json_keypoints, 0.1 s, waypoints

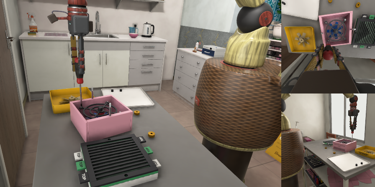R 706 128 234, 0 1 -100, -47 88 1, 29. Camera 510 848 434, -4 -93 -37, -100 2 7
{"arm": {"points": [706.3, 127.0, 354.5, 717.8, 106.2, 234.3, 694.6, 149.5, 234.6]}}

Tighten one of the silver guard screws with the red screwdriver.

{"arm": {"points": [705.6, 127.6, 356.5, 724.6, 119.4, 236.6, 687.8, 136.3, 236.4]}}
